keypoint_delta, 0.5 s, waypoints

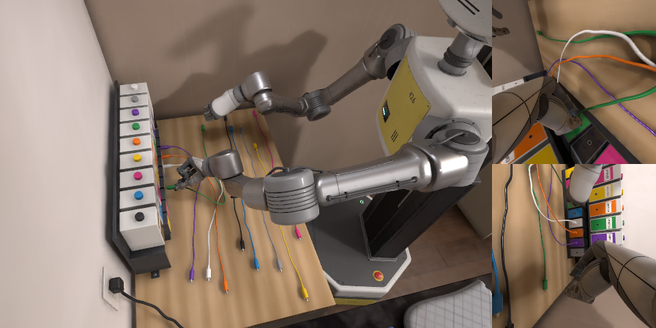R -91 850 882, -46 75 48, -72 0 -69, 11, tips 15 31 134, 16 70 136, 7 47 80, -11 44 71. L -190 907 599, -77 52 -37, 21 -34 -92, 0, tips 17 -39 134, 18 -57 136, 7 -48 68, -11 -47 60. Base. Camera 966, 4 79 61, 100 -4 0

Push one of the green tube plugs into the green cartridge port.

R499500499500501501500501501t500500500i500500500m500500500r500500500 L490500501502500497501500497t501488496i502512495m500500500r500500500 B501500500
